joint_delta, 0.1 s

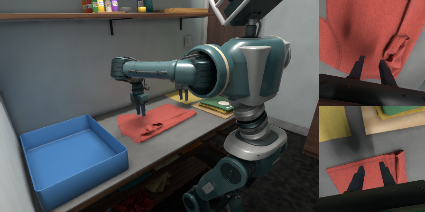R joints 71 26 -82 74 -104 89 -49, 527 -142 84, -6 -2 -100, -99 -12 7, 37. L joints 91 36 -114 81 -81 70 -41, 509 216 88, -8 -1 -100, -99 -12 8, 37. Torso joints 415. Base. Camera -380 723 570, 74 -54 -40, -60 -80 -4

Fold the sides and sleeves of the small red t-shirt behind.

R500500500499500500500500 L501523490557474479538500 B500500500
